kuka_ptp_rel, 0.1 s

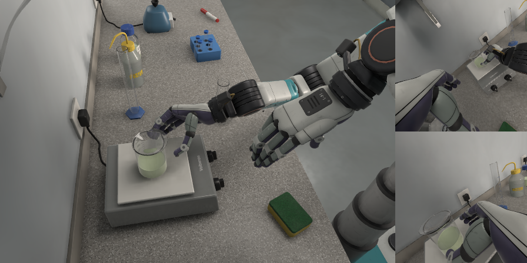R joints 33 16 -29 95 -6 -58 107, 685 -99 156, 67 56 -50, 64 -77 0, 71, tips 15 4 122, 21 90 123, 4 90 123, -13 91 120, -28 89 104. L joints 91 38 -75 122 61 -98 79, 474 61 291, 0 0 -100, -100 0 0, 93, tips 15 10 122, 21 -103 119, 4 -105 123, -13 -106 119, -28 -102 98. Torso joints 511. Camera 691 365 705, -12 -66 -75, -99 17 1

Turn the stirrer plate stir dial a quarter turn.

R: PTP_REL {A1 -3.27, A2 -0.63, A3 0.28, A4 4.60, A5 -4.47, A6 -4.04, A7 1.94}
R: GRIP(52.4)
R: SET_thumb({thumb_x 0.0, thumb_y 1.8, thumb_z 0.0})
R: SET_index({index_x 0.0, index_y -2.4, index_z -0.5})
R: SET_middle({middle_x 0.1, middle_y -3.1, middle_z 0.0})
R: SET_ring({ring_x 0.0, ring_y -2.9, ring_z 0.0})
R: SET_little({little_x 0.9, little_y -3.0, little_z 1.0})
L: PTP_REL {A1 -0.08, A2 -0.13, A3 -0.11, A4 0.03, A5 -0.15, A6 -0.03, A7 0.14}
SET_torso({t1 1.1})
